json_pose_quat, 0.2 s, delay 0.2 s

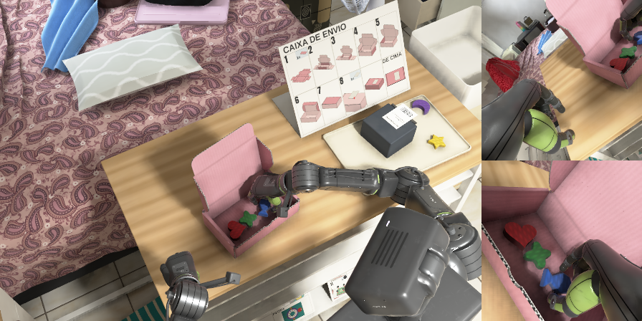R 518 -76 26, 4 1 -100, 90 43 4, 26, tips 14 19 124, 15 74 125, 7 45 62, -10 43 55, -22 42 51. L 432 231 134, 13 -5 -99, -94 31 -14, 18, tips 15 -24 124, 15 -70 126, 7 -43 74, -10 -40 66, -21 -40 59. Base. Camera -99 410 1347, 48 -33 -81, -62 -78 -5
{"right": {"position": [0.518, -0.076, 0.026], "rotation": [0.014, 0.532, 0.847, 0.013], "gripper": 0.026, "thumb": [0.014, 0.019, 0.124], "index": [0.015, 0.074, 0.125], "middle": [0.007, 0.045, 0.062], "ring": [-0.010, 0.043, 0.055], "little": [-0.022, 0.042, 0.051]}, "left": {"position": [0.432, 0.231, 0.134], "rotation": [0.039, -0.585, 0.808, -0.058], "gripper": 0.018, "thumb": [0.015, -0.024, 0.124], "index": [0.015, -0.070, 0.126], "middle": [0.007, -0.043, 0.074], "ring": [-0.010, -0.040, 0.066], "little": [-0.021, -0.040, 0.059]}, "base": [0.000, 0.000, 0.000]}

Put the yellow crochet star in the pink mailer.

{"right": {"position": [0.516, -0.075, 0.035], "rotation": [0.012, 0.534, 0.846, 0.011], "gripper": 0.033, "thumb": [0.014, 0.014, 0.124], "index": [0.015, 0.079, 0.125], "middle": [0.007, 0.044, 0.073], "ring": [-0.010, 0.041, 0.065], "little": [-0.021, 0.039, 0.058]}, "left": {"position": [0.432, 0.230, 0.134], "middle": [0.007, -0.044, 0.074], "ring": [-0.010, -0.041, 0.066], "little": [-0.021, -0.040, 0.058]}}
